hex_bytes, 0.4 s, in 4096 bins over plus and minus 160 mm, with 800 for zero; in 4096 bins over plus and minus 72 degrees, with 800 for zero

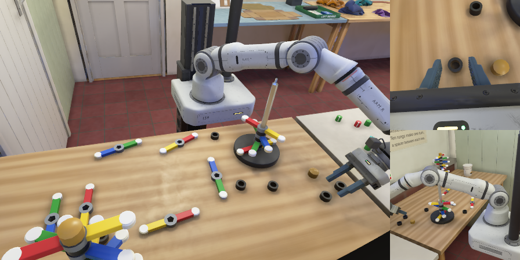R 459 579 477, -70 71 -13, -19 0 98, 47. Base. Camera 1522, 3 63 78, 100 -5 0

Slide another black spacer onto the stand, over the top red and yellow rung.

7BA7F588D80080080093C800800800
